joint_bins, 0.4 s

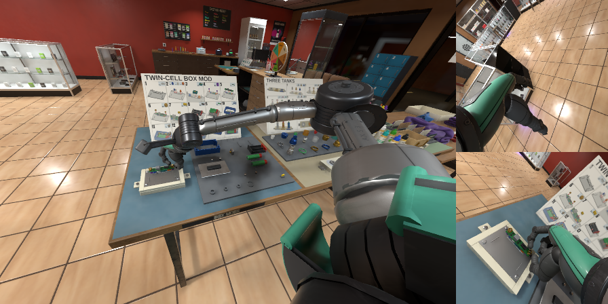R joints 121 58 -120 118 56 -58 75, 535 -197 35, 5 0 -100, 100 -4 5, 0, tips 9 36 106, 27 57 108, 7 44 72, -10 41 65, -21 40 58. L joints 109 68 -61 106 69 -112 58, 478 359 298, 0 0 -100, -85 -53 0, 96, tips 15 12 123, 21 -106 124, 4 -106 125, -13 -107 122, -28 -104 102. Torso joints 233. Base. Head -40 30. Camera 131 -59 400, 59 -56 -59, -64 -76 9

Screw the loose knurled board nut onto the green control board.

128 128 128 128 128 128 128 0 131 131 128 126 125 127 128 128 128 128 128 128 128 128 128 128 127 128 128 128 128 128 255 128 128 128 128 128 128 128 128 128 128 128 128 128 128 128 128 128 128 128 128 128
